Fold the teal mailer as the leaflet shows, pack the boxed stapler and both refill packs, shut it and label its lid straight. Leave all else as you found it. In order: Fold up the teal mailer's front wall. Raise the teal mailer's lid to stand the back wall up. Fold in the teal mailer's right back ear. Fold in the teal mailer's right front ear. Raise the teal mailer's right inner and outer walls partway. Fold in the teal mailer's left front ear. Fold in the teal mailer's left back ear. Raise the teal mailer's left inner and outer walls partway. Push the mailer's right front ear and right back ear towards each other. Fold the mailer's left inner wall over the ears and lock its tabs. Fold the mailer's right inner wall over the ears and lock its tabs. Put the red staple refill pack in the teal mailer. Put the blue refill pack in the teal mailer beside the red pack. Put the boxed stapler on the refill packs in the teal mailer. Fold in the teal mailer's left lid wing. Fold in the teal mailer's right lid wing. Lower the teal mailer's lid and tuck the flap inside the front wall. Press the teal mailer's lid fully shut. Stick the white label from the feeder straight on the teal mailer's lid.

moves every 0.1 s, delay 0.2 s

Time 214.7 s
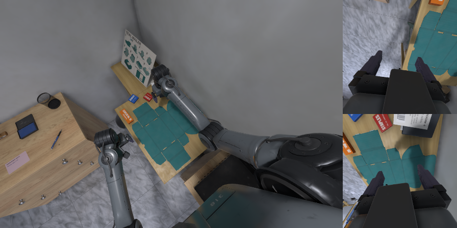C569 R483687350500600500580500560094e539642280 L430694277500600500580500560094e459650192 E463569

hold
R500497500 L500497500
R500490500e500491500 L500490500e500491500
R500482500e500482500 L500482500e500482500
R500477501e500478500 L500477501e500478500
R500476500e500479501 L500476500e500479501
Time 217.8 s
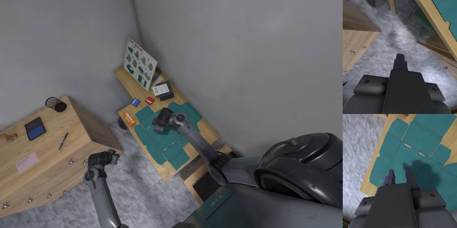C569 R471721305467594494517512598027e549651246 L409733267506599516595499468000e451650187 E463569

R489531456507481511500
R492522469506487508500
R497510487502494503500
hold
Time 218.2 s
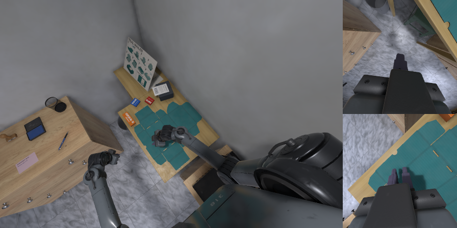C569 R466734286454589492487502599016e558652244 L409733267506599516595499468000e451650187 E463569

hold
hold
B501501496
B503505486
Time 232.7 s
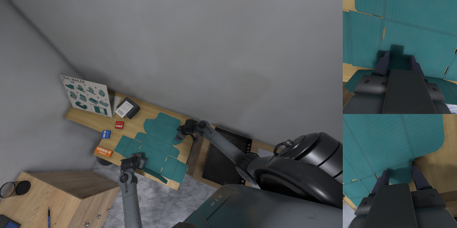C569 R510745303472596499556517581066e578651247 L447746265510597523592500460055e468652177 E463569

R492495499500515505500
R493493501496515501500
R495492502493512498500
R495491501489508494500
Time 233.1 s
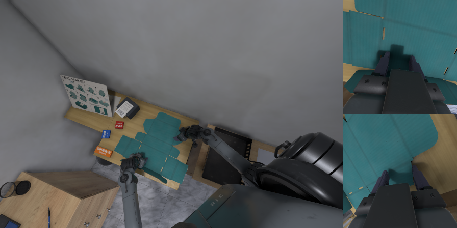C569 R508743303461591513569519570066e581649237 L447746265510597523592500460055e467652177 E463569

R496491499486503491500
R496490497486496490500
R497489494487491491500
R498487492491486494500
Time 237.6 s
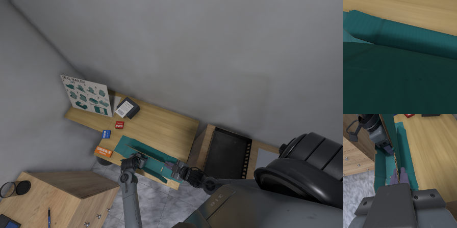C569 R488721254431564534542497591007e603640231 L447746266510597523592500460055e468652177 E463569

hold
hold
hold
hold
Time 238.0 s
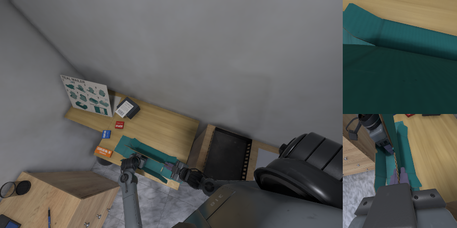C569 R488722254431564534542497591007e602640231 L447746266510597523592500460055e468652177 E463569

hold
hold
hold
hold
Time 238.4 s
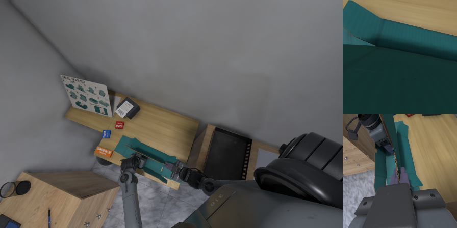C569 R488722254431564534541497591007e602641231 L447746266510597524592500460055e468652177 E463569

R506495513491499503500
R513484527483499506500
R518484539478500509500
R519491542476501510500
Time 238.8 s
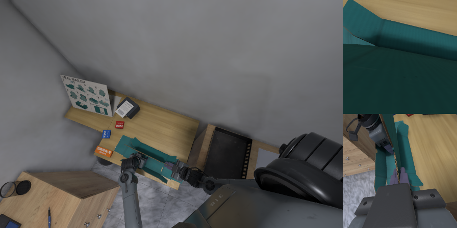C569 R488721255429564530541503591007e605640234 L447746266510597524592500460055e468652177 E463569

R519498543477501510500
R517504539480501508528
R511505524488501504500
hold
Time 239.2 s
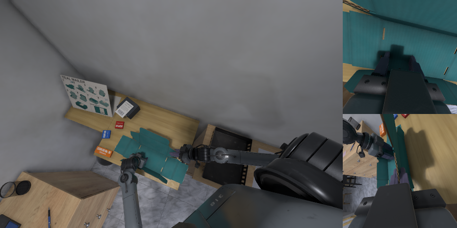C569 R496715272419559507537540584006e615634253 L447746266510597524592500460055e468652177 E463569

R501501501
hold
hold
R504500499
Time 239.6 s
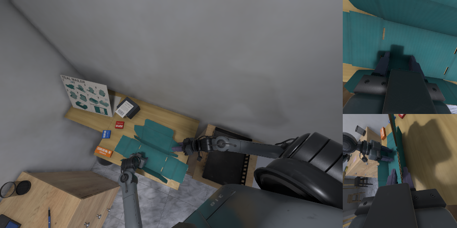C569 R499717278417556502536550579026e615633259 L447746266510597524592500460055e468652177 E463569

R519500492
R535501485499501500496
R536504485494506499500
R527508490489511498490
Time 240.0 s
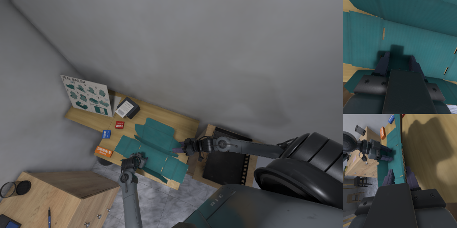C569 R502717277417556502536550579034e618631258 L447746266510597524592500460055e468652177 E463569

R515511496484516497500
R507513501481520497484
R504514502480521497500
R504514502481522497483
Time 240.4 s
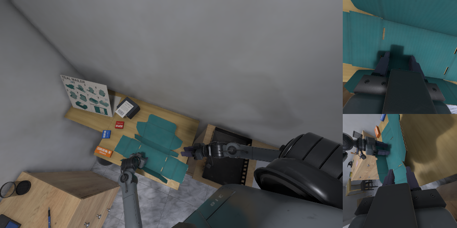C569 R514720272420559506549560563034e623627251 L447746266510597524592500460055e468652177 E463569

R504514503481522498500
R504514502481522499496
R504514502482523499500e490506481
R504514501483523499494
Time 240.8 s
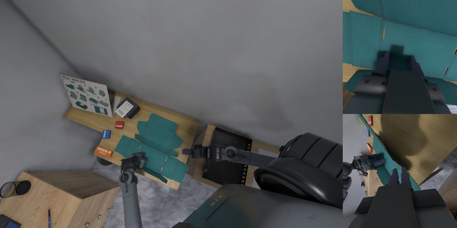C569 R515726273425565513566572523012e620630242 L447746266510597524592500460055e468652177 E463569

R504513503483524500500
R503512502485523501500
R502508501491514501500
hold
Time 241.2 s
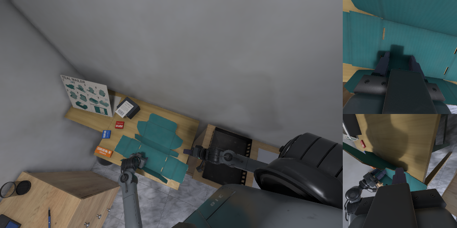C569 R517731274430569519567572485000e615633233 L447746266510597524592500460055e468652177 E463569

hold
hold
hold
hold
hold
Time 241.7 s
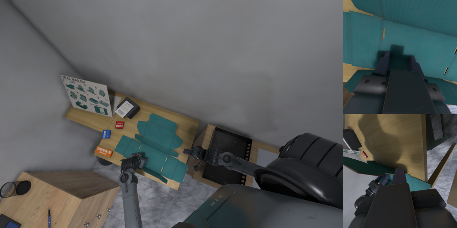C569 R517734274433570523562570465000e612634229 L447746266510597524592500460055e468652177 E463569

hold
hold
R502500500
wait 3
Re503500505
Re506499512
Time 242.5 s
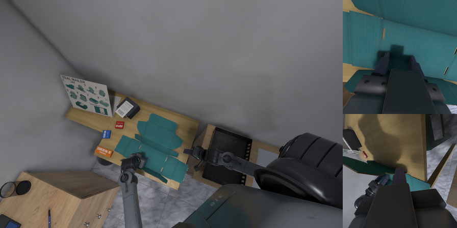C569 R517734274433570523562570466000e612634229 L447746266510597524592500460055e468652177 E463569

Re507499516
R498504503e501502516
R490516509e487512513
R484523510
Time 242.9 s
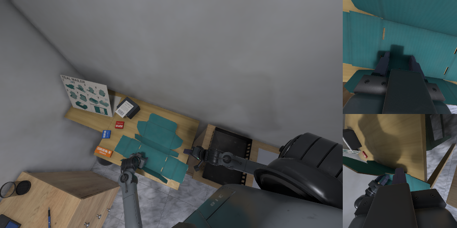C569 R517734274433571523562570466000e615633234 L447746266510597524592500460055e468652177 E463569

R482520501
R485513489501501499500
R487507479503501498500
R488502474506500496500
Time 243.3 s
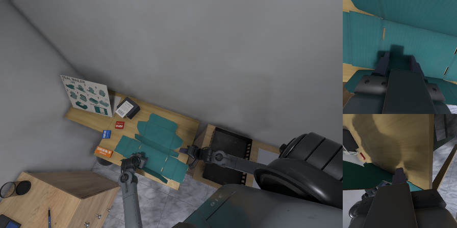C569 R510742276433570524562571466000e607639237 L447746266510597524592500460055e468652177 E463569

R489499474509500493500
R486497476512500490500
R482496479513501487500
R477494485511502484500
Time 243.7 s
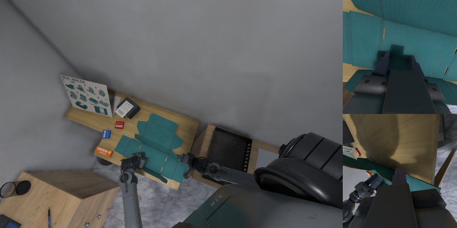C569 R504743266439572532567569473000e601640229 L447746266510597524592500460055e468652177 E463569

R471493492504503480500
R468495500496505477500
R468499506487507475500e433513501
R471503508482507476500e434515521
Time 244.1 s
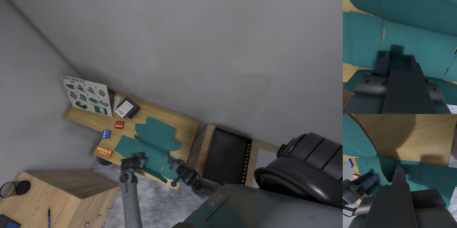C569 R493741260461582541583551477000e587642217 L447746266510597524592500460055e468652177 E463569

R475507513481505482500e445513532
R483509516483503488500e461509533
R490508518487502493500e476506529
R495506516491501496500e487503522
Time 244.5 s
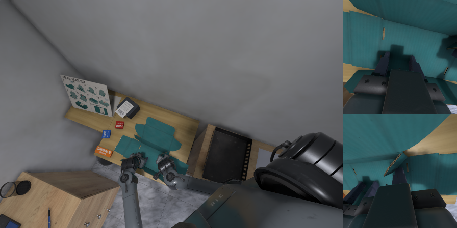C569 R482743264491597520591516461000e560648224 L447746266510597524592500460055e468652177 E463569

R499503509495500498500
hold
hold
hold
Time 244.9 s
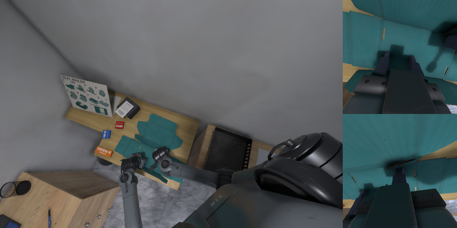C569 R479745269497600509591507459000e553650233 L447746266510597524592500460055e468652177 E463569

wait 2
Re507503509
Re512504516
Re512503517
R504495500501500501500e517503513
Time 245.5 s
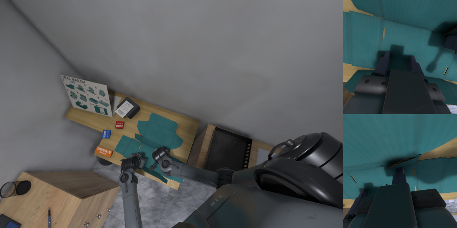C569 R479745269497600509591507459000e554650235 L447746266510597524592500460055e468652177 E463569

R513477497505500504500e535502507
R523462494507499505500e549499506
R527457499507499505500e550496512
R523459500506499505500e541496517
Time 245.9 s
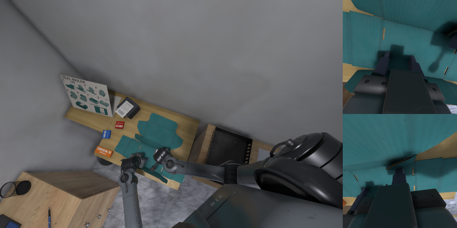C569 R482740269494599513591511459000e564652240 L447746266510597524592500460055e468652177 E463569

R510472482502499503500e521497514
R497484462499500502500e501500508
R489492452
R488497449499500501500
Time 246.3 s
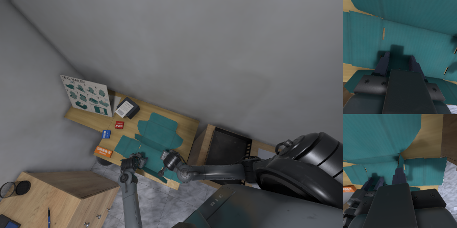C569 R490724265487597520590520462000e581650246 L447746266510597524592500460055e468652177 E463569

R486499450
R485502450
R483507451502500498500
R484514455504500497500
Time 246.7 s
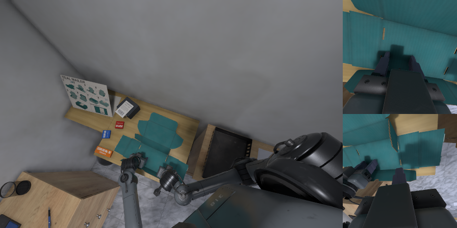C569 R484722243485597518590521462000e573651244 L447746266510597524592500460055e468652177 E463569

R486521464505500498500e467496474
R491528476504500498500
R499535494502500499500
R509537507
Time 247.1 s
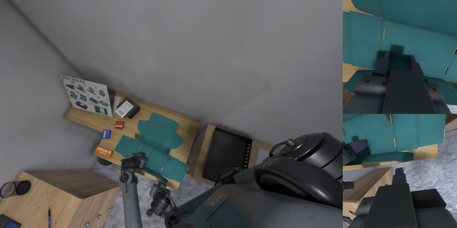C569 R477727224488596524590521463000e558650234 L447746266510597524592500460055e468652177 E463569

R522529515498500501500
R530518519495500502500
R529507527494500503500e544502518
R521499534494500503500e541500520
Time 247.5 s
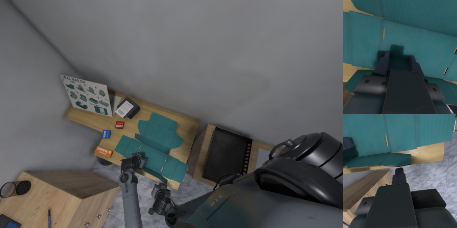C569 R480742225489596525591520463000e559650230 L447746266510597524592500460055e468652177 E463569

R508494539493500503500
R495492538492500502500
R481495535493500500500
R472500527494500498500 L503506498500500500500
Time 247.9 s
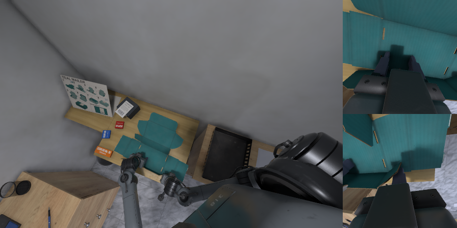C569 R489743238484598515590520461000e576650237 L447746266510597524592500460055e468652177 E463569

R469506516495500495500
R471509507497500493500
R475508497498500494500
R483506493498500497500
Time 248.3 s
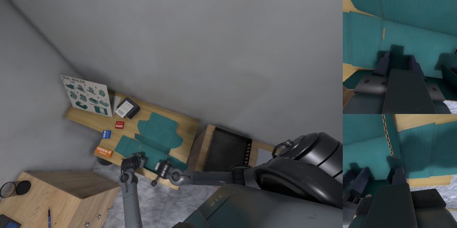C569 R478743250488599506590513459000e566651237 L447746266510597524592500461055e468652177 E463569

R493503495
R499501499500500499500
hold
hold
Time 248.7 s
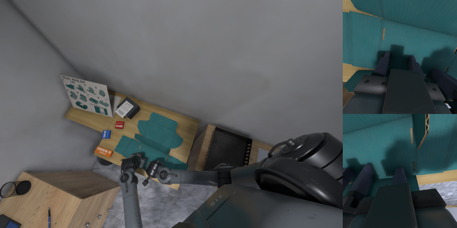C569 R470745249493600503591507459000e554651238 L447746266510597524592500461055e468652177 E463569

hold
hold
hold
R501501499
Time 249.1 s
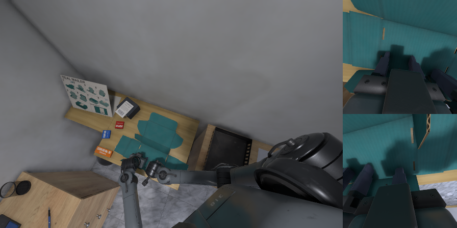C569 R470745249494600503591507459000e553651238 L447746266510597524592500461055e468652177 E463569

hold
hold
R512483499502500504500e528503502
R522465496503500507500e550503504
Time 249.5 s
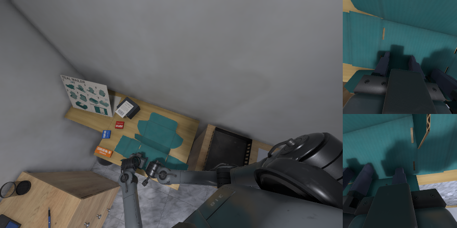C569 R470745249494600503591507459000e553651238 L447746266510597524592500461055e468652177 E463569

R524459489503500507500e549500507
R518459484503500506514e539498512
R526469485501500503500e535497514
R537482489500500500534
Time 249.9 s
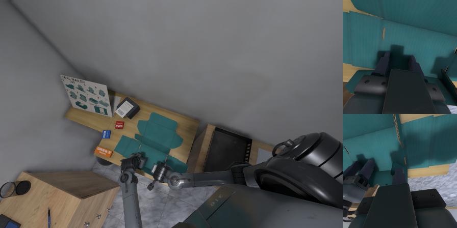C569 R477731246485599507590517459000e569651240 L447746266510597524592500460055e468652177 E463569

R546494493499500498500
R549503496498500496540
R547515498498500496540
R541526499499500496538
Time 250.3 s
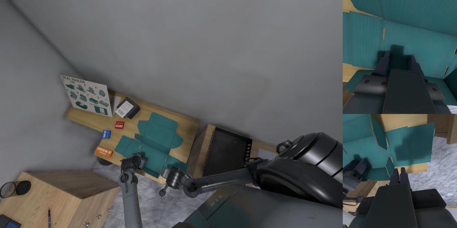C569 R494724241485599506590516459015e585649244 L447746266510597524592500460055e468652177 E463569

R538534498499500496500
R532534500499500496500
R520522499499500498500e505497494
hold
